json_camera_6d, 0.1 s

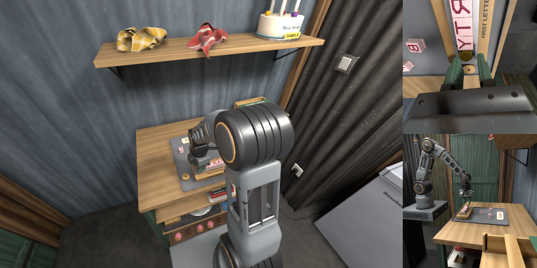R -9 147 710, 0 73 68, 45 61 -65, 28. Base. Camera 1523, 0 -74 -67
{"arm": {"position": [-0.009, 0.147, 0.710], "rotation": [0.892, -0.304, 0.335, 0.452, 0.607, -0.654], "gripper": 0.028}, "base": [0.000, 0.000, 0.000]}

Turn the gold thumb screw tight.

{"arm": {"position": [-0.011, 0.150, 0.710], "rotation": [0.700, -0.480, 0.528, 0.714, 0.478, -0.512], "gripper": 0.028}, "base": [0.000, 0.000, 0.000]}
